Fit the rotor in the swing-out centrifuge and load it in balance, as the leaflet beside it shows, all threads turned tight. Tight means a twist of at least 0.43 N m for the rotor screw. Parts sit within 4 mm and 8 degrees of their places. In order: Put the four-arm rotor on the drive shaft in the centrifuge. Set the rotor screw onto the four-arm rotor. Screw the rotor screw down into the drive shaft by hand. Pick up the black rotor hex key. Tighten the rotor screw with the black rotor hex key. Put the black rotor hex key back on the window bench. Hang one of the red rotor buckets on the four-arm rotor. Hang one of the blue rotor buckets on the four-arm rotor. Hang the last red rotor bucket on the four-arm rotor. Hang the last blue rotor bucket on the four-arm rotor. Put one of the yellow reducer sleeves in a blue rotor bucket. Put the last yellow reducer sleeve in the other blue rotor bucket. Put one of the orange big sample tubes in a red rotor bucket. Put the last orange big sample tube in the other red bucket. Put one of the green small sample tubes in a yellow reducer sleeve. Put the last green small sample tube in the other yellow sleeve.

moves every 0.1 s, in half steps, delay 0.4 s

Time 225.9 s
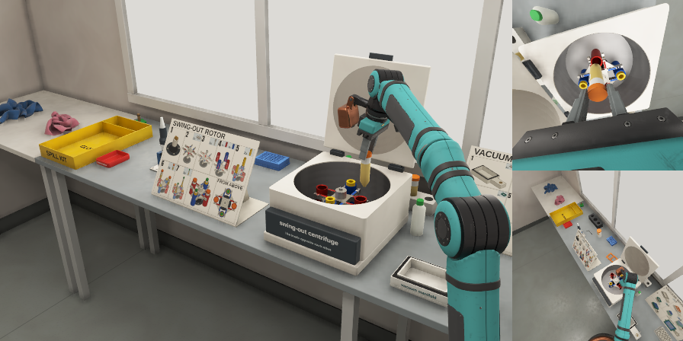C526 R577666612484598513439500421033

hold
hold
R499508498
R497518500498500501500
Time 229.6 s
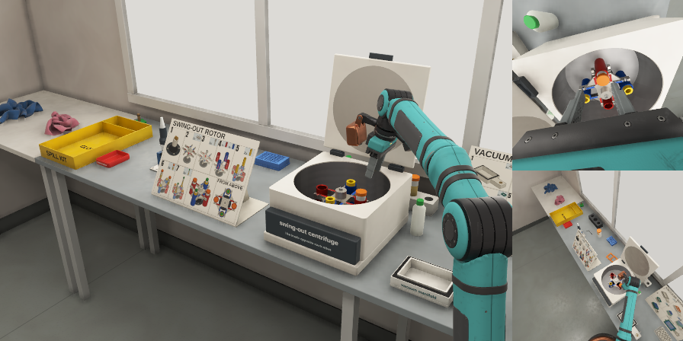C526 R585676611481597512441499419048

R659410509506502505500
R662420514506502505500
R667434523505502506500
R668448531505502506500
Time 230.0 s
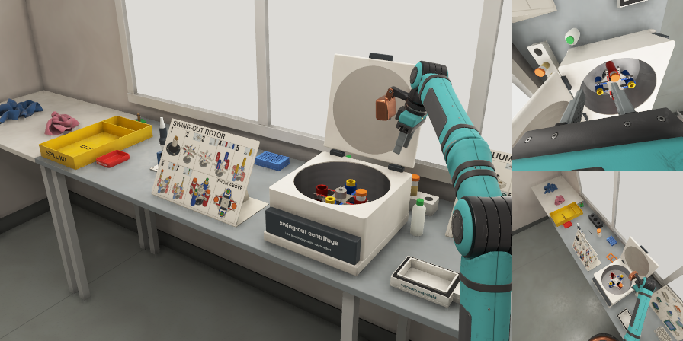C526 R608655611478596515440498420048

R660470542505502506500
R645492553506504505500
R619518560505504504500
R591544569505504504500
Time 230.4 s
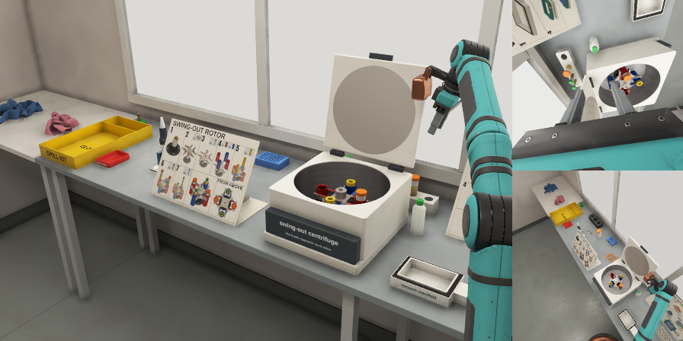C526 R633643613475595518440499420048

R556570575502504503500
R522596582501504502500
R489614586500504500500
R459628587502504499500
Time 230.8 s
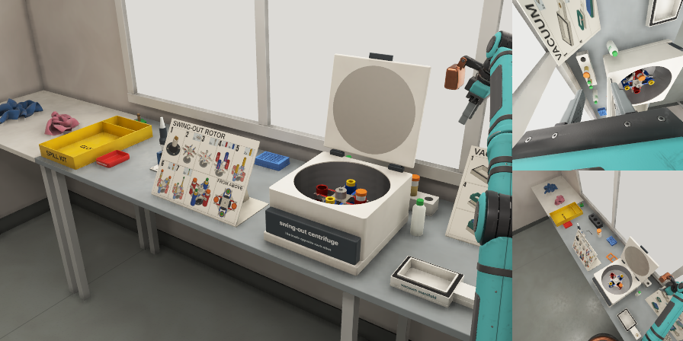C526 R655642622472594521438499421048

R436634583502504499500
R421634578502504499500
R410630570
R407624563500504500500
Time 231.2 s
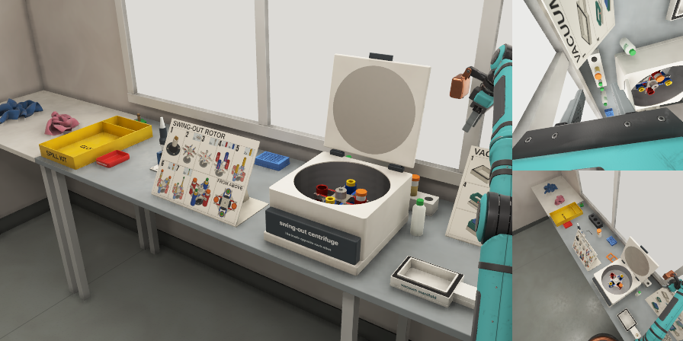C526 R659657635472593522437499423048

R410610555
R421594543
R438576532503502500500
R456562522
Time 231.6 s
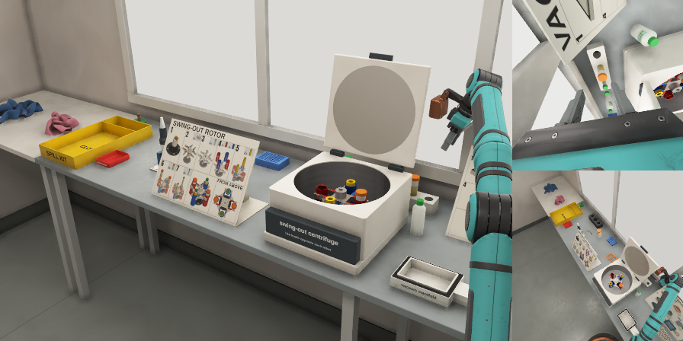C526 R649676646472593523435499424048

R474544512
R487526506
hold
hold
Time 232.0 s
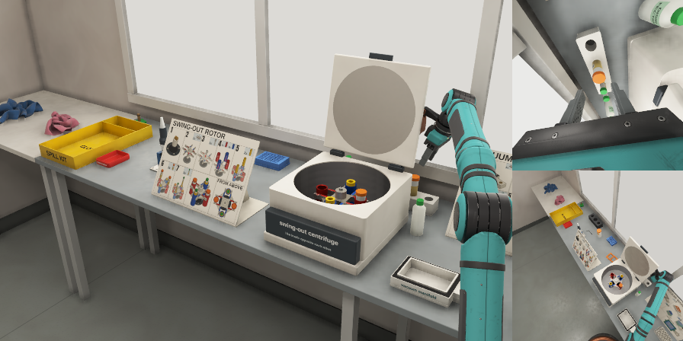C526 R636692655473593523434499425048

hold
hold
R497510500
R494526502
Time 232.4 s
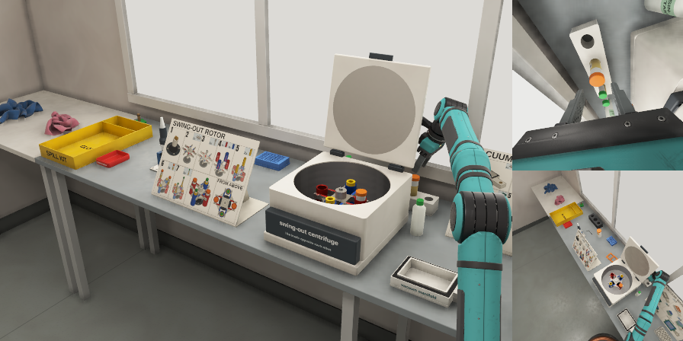C526 R633698657473593524434500425048

R491542505
R488550508
R488546508
R488538505
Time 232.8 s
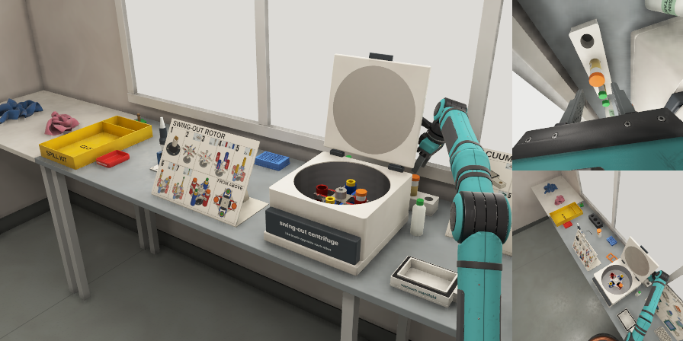C526 R632699657473593524434500425048

R494524502500502500500
R497510500
hold
R500498497500500500500
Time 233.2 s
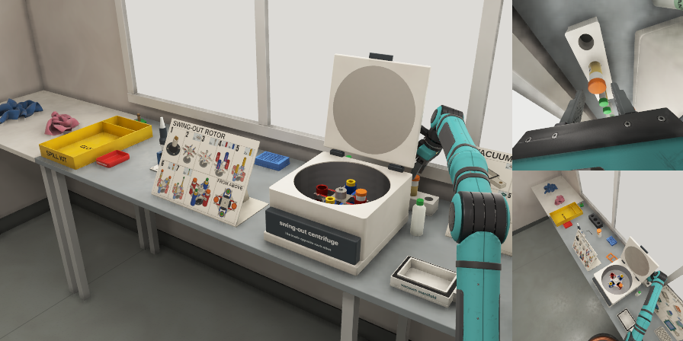C526 R631707658473593524434500425048

hold
hold
R500496497500500500481
hold
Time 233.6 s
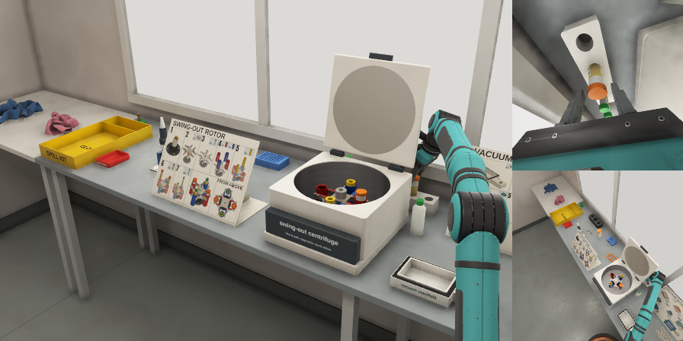C526 R630709659473593524434500425048

hold
hold
hold
hold
R499476499
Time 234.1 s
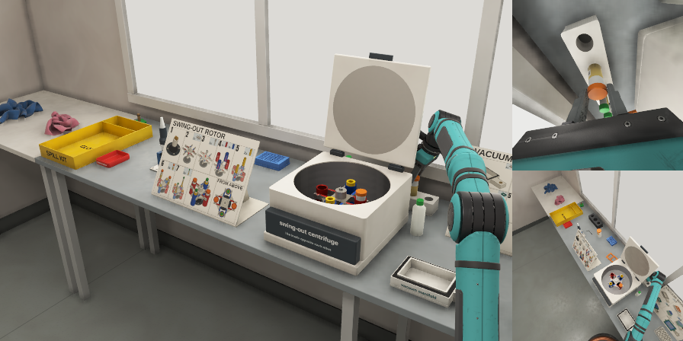C526 R630709659473593524434500425033

R499454499
R500428497
R502414496
R510414499505506506500
R521420500512512513500
R541418492522518521500
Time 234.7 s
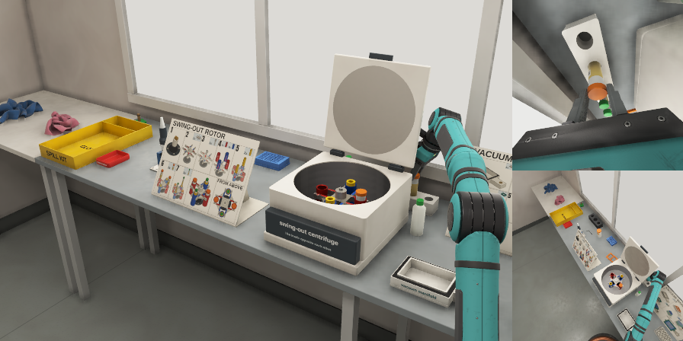C526 R630704659473593524434500425033

R560408482527522526500
R574394461532522527500
R580382441530518526500
R572374417525510520500
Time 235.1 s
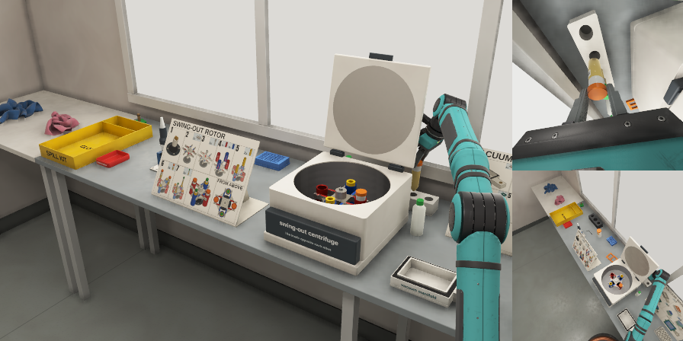C526 R632694659470592527431499428033

R559370401517500514500
R536368389509490508500
R512372382503482503500
R480380385497476497500
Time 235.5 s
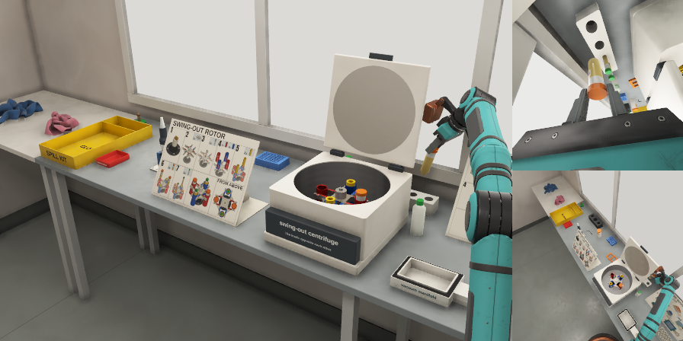C526 R644675652461580546423500436033

R449390392494474495500
R416402408493472493500
R388418422493474493500
R361436442492474491500
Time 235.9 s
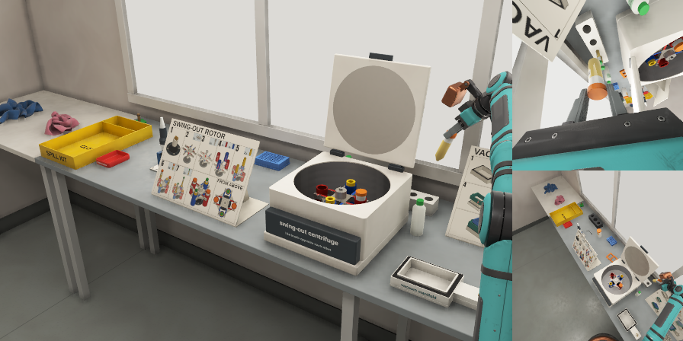C526 R648658637456577547427500432033

R343450459492478491500
R332468477493480491500
R327480491494484492500
R326494502494486492500
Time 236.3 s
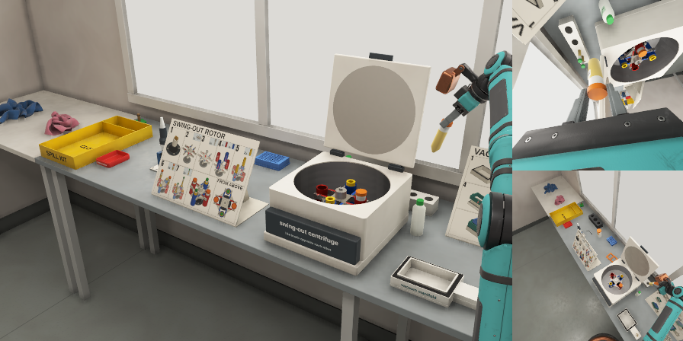C526 R636644623453580538437500422033

R326504512494490492500
R327514518495492492500
R327522525495494491500
R331530530494496490500
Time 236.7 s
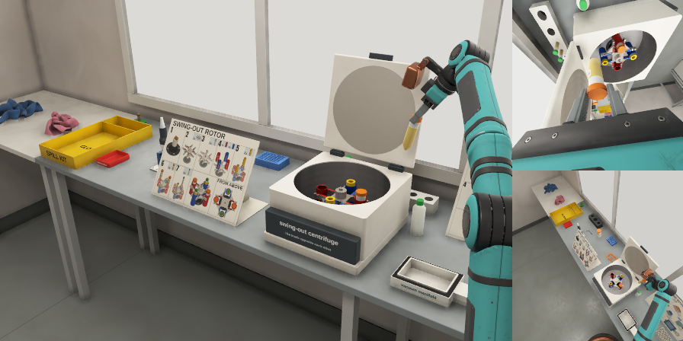C526 R610639620454584530446500416033

R334538534493498488500
R341552538492500486500
R349562540492502486500
R371574536492502486500
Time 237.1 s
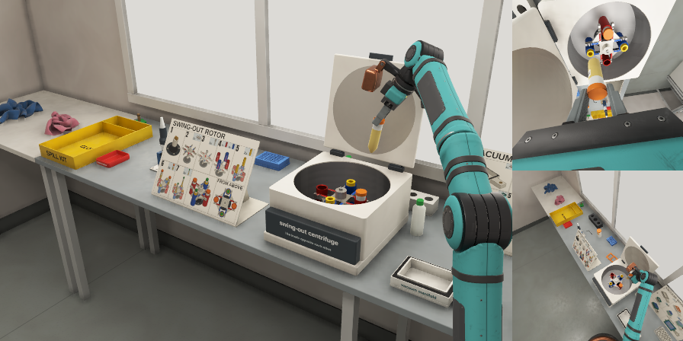C526 R580642624458587525449500414033

R393584531493504488500
R429590521495502491500
R458590511497502495500
R479582504
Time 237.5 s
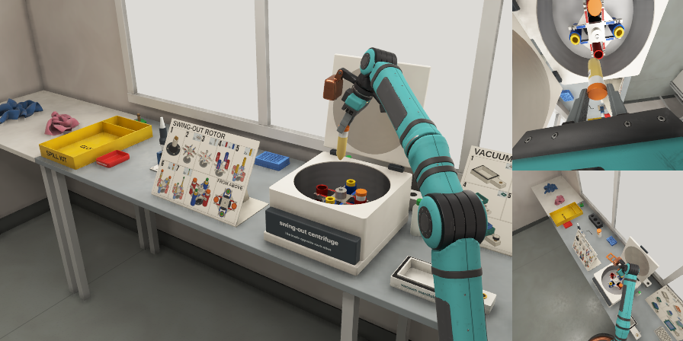C526 R559650630464591521449500414033

R492564498
R496542498
hold
hold
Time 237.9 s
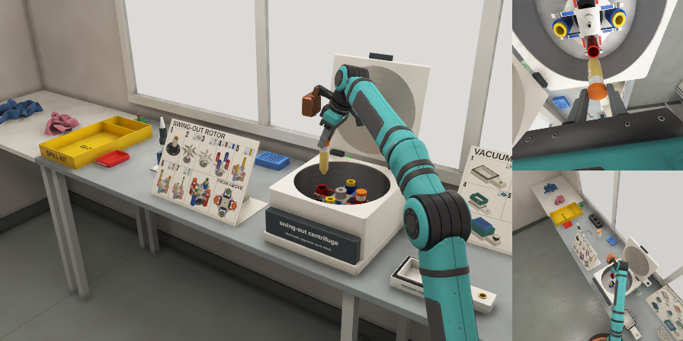C526 R547666634469593518448499415033

hold
hold
R501508497
R502518496
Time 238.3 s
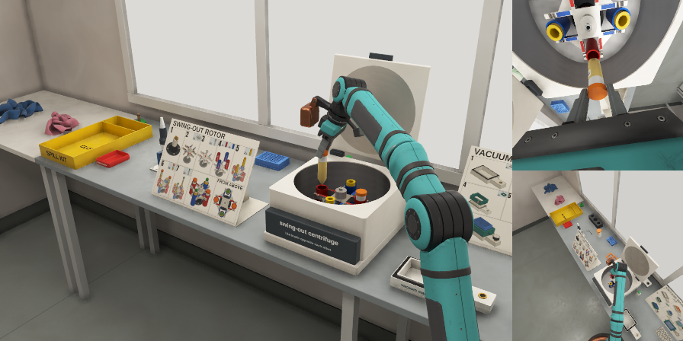C526 R547672634469593518448500415033

R502528496498500501500
R501532497
R501534497
R501536497
R501538497
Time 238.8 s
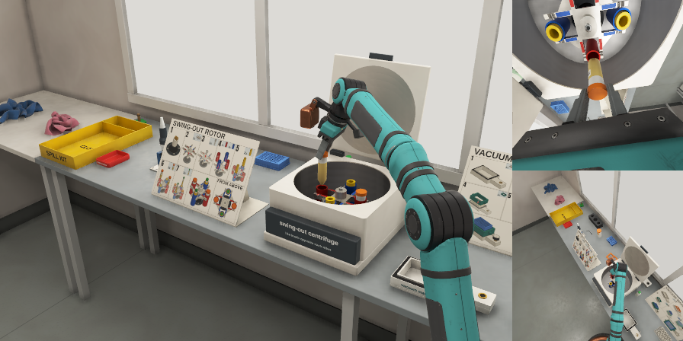C526 R547673634469593518448500415033

R501544497
R500554496
R500560496
R500562496
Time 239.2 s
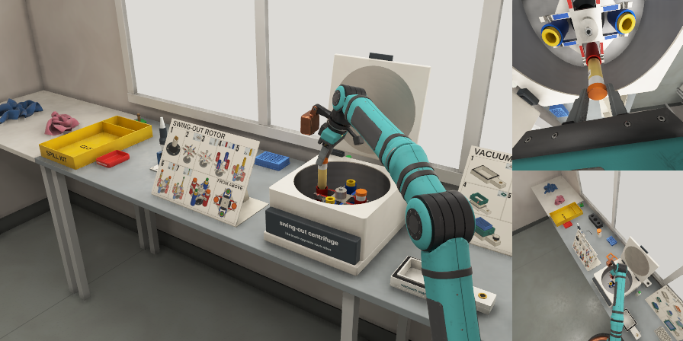C526 R547679634469593518448499415033

R501558497
R501548497
R501538497
hold
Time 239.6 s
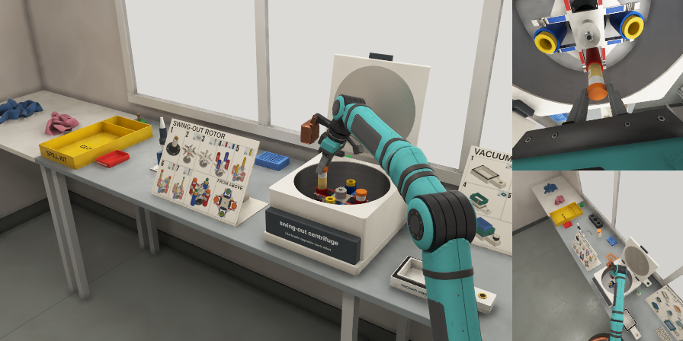C526 R547687634469593518448499415033

hold
hold
hold
hold
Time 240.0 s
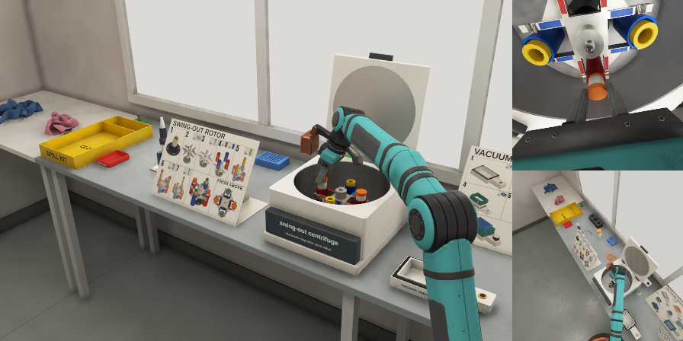C526 R547697634469593518448499415033

R499500498500500500513
hold
hold
hold
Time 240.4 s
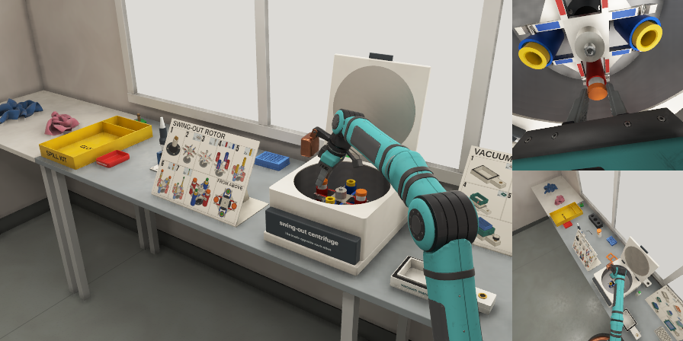C526 R547697634468593518448499415033

R501492494
R507476493
R518452487
R534426475502498499500
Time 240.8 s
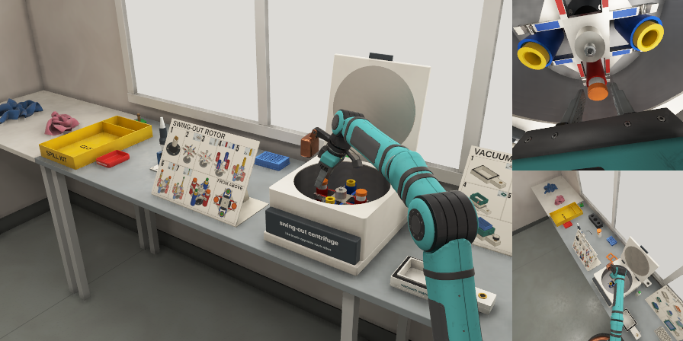C526 R547698634468593518448499415046

R553406463
R581396448501496502500
R607396438502498503500
R632406433503500505500
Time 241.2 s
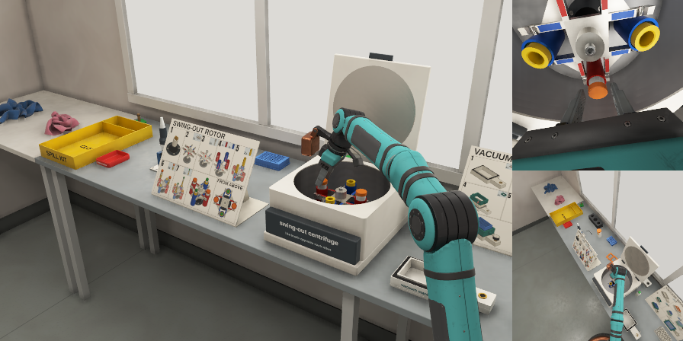C526 R548695634469593518448499415046

R647414434504506507500
R657426439505510509500
R665434448505516509500
R669440458507520507500
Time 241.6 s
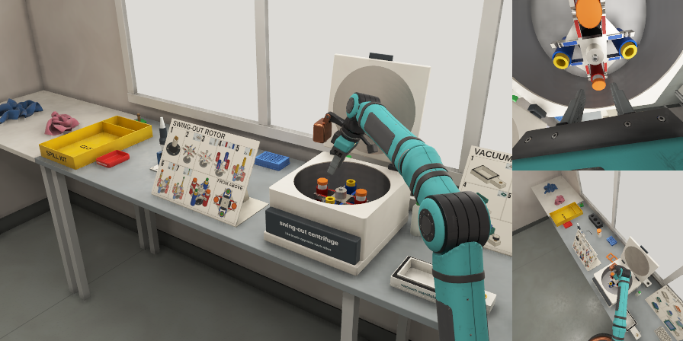C526 R561679626467593518449499414046

R673446466507524507500
R678452477508528509500
R681456486509530508500
R684462499509534508500
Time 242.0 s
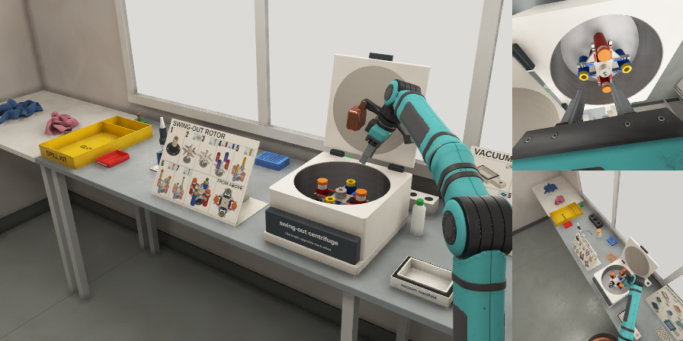C526 R585668617464591523445499417046

R683468513509536508500
R679476532510536507500
R669486549510536507500
R645500568509532505500
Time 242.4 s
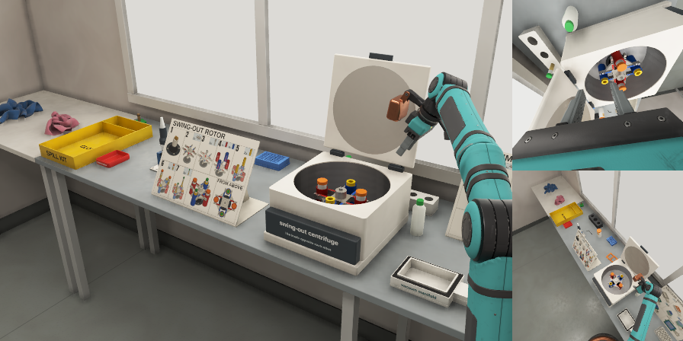C526 R613661614463588532433499426046

R614512585509526505500
R574528605
R537542621504506501500
R494556632501492498500
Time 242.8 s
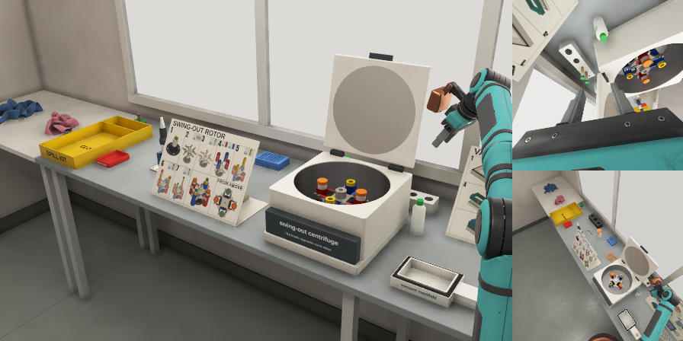C526 R637657618466585541422499438046

R457566636498480496500
R424574629496466495500
R400578621495454494500
R384586598493442492500
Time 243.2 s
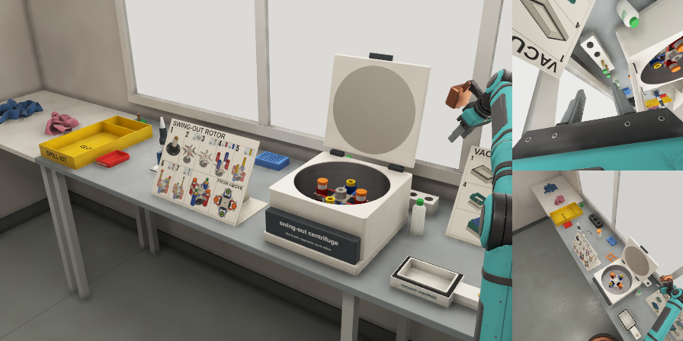C526 R652661633469582547415499447046

R378590575494434492500
R394596547496440493500
R417596525496450495500
R445586512498468497500
